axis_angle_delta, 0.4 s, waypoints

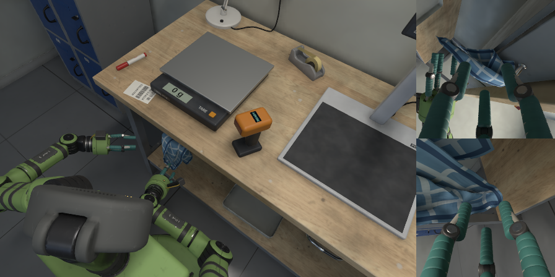R 381 212 628, 77 34 -53, 11 -90 -42, 38. L 356 372 705, 70 -68 -21, 70 61 36, 42. Camera 92 -179 1616, 44 31 -84, 61 -79 3

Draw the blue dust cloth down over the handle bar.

right position: -4.1 -2.6 0.8; gripper: 4.7
